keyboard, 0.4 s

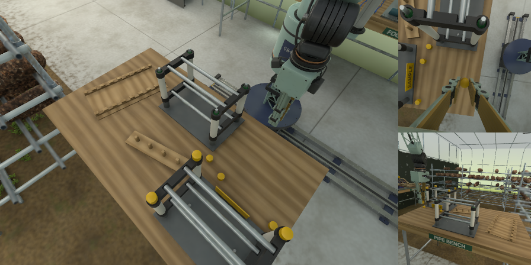R 284 579 427, 1 100 -2, 69 1 72, 26. Camera 777, 1 85 53, 100 -1 0

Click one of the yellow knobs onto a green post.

> a59 r57 w71 x26
